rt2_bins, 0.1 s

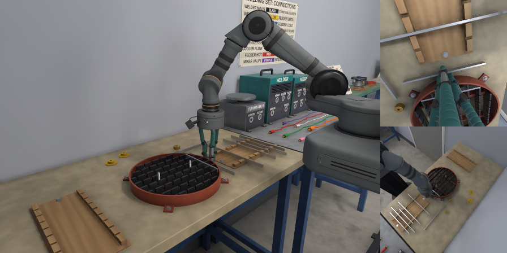R 507 154 20, 0 0 -100, -87 -50 0, 20. Base. Camera -124 810 440, 72 -63 -30, -66 -75 -1

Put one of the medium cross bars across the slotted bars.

0 128 128 128 128 128 128 254 128 128 128
